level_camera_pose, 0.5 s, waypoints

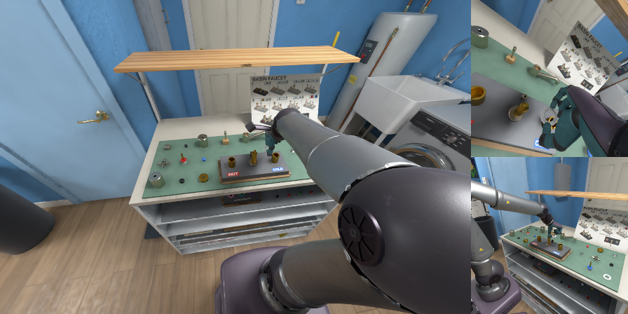R 135 449 482, 0 100 0, 4 0 100, 20, tips 17 23 107, 17 70 108, 6 45 64, -10 42 58, -22 41 52. Base. Head -7 46. Camera 580, 0 72 70, 100 0 0
R534612370500600500504500600020t500500500i500500500m500500500r500500500l500500500 B500500500 E500500

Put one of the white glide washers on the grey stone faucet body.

R521616371500600500502500600004t500502499i501495498l501500500
